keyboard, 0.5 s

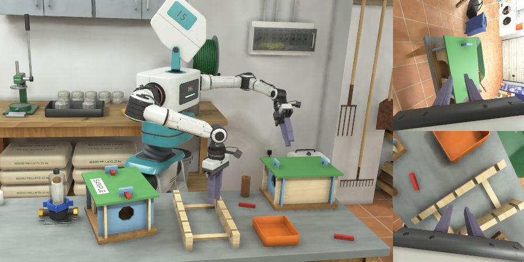R 92 697 1484, -1 100 0, -53 0 -85, 36. L 447 569 1842, 12 68 -72, 11 -73 -67, 36. Base. Camera 1592, 1 28 96, 100 -4 0

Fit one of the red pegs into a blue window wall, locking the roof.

L> a23 r31 w115 i17 j3
